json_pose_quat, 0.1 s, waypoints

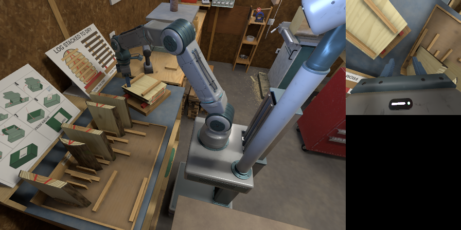R 586 -168 262, 0 1 -100, -51 86 1, 50. Base. Camera 160 547 844, 14 -67 -73, -97 -23 2
{"arm": {"position": [0.586, -0.168, 0.262], "rotation": [0.004, -0.265, 0.964, 0.007], "gripper": 0.050}, "base": [0.000, 0.000, 0.000]}

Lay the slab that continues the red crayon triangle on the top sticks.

{"arm": {"position": [0.599, -0.145, 0.273], "rotation": [0.003, -0.216, 0.976, 0.006]}, "base": [0.000, 0.000, 0.001]}
